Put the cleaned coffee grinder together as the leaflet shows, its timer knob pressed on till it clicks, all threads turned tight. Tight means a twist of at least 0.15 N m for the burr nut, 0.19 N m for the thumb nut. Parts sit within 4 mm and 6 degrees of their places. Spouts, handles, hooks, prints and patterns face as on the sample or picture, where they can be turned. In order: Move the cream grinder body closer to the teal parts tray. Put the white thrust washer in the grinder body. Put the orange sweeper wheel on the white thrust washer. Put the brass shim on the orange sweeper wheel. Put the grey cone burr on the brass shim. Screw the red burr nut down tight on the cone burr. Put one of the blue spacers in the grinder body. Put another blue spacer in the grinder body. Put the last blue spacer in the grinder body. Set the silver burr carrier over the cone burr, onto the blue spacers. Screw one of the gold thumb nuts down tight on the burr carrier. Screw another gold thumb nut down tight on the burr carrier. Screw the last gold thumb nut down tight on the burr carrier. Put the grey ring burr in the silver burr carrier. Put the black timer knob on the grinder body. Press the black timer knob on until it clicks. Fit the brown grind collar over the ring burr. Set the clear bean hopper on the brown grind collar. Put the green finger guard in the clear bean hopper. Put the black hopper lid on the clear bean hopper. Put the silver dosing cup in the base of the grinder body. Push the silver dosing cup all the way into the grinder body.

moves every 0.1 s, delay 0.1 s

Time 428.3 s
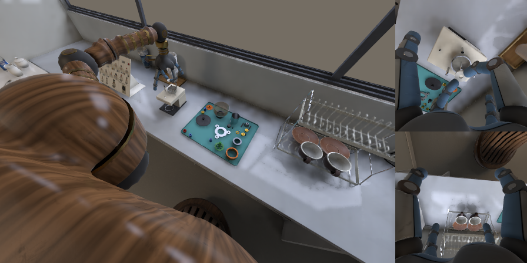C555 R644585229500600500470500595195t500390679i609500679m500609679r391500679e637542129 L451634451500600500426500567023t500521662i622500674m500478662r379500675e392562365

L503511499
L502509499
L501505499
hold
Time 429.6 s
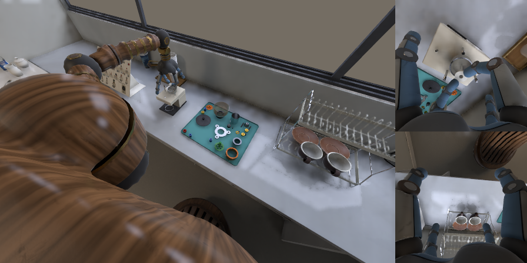C555 R644585229500600500470500595195t500390679i609500679m500609679r391500679e637543129 L452643451500600500426500567023t500521662i622500674m500478662r379500675e393566365

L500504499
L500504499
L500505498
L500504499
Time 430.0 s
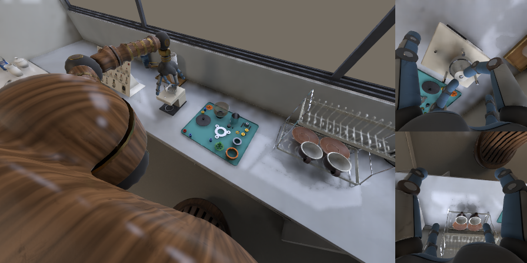C555 R644585229500600500470500595195t500390679i609500679m500609679r391500679e637542129 L452645451500600500426500567023t500521662i622500674m500478662r379500675e393567365

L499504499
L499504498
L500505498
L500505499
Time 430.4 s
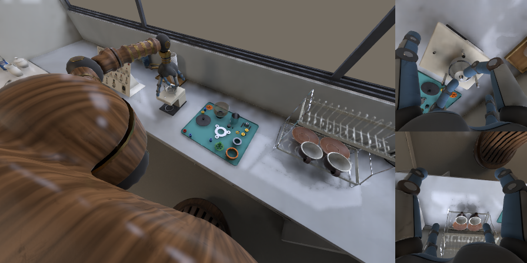C555 R644585229500600500470500595195t500390679i609500679m500609679r391500679e637542129 L452647451500600500426500567023t500521662i622500674m500478662r379500675e393568365

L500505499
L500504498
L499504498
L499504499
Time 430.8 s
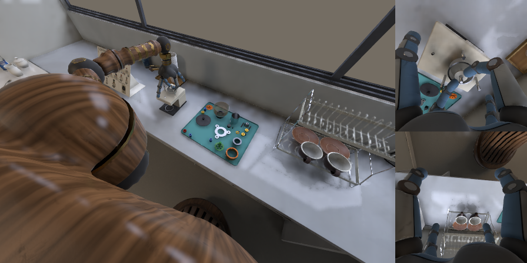C555 R644585229500600500470500595195t500390679i609500679m500609679r391500679e637542129 L452649451500600500426500567023t500521662i622500674m500478662r379500675e393570365

L500504499
hold
hold
hold
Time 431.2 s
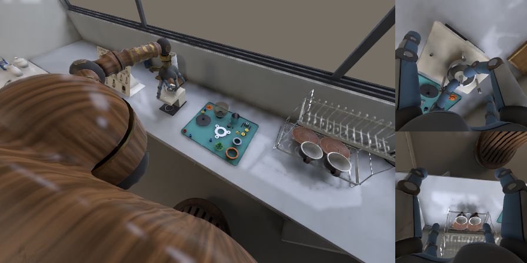C555 R644585229500600500470500595195t500390679i609500679m500609679r391500679e637542129 L452651451500600500426500567023t500521662i622500674m500478662r379500675e393571365

Lt500498499m500502500
Lt500499500m500501500
Lt500501500m500499500
Lt500502500m500498499
Lt500503500m500497500
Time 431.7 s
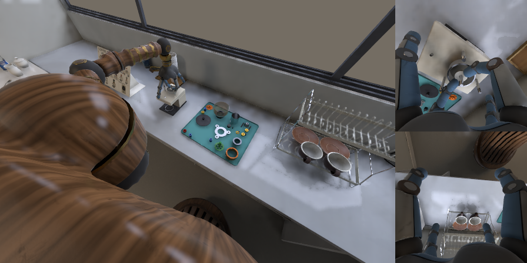C555 R644585229500600500470500595195t500390679i609500679m500609679r391500679e637542129 L452651451500600500426500567024t500521663i622500674m500478663r379500675e393571365

Li512500493r488500493
Lt500502500i516500490r484500490
Li515500489r485500490
L500497498i512500491r488500490
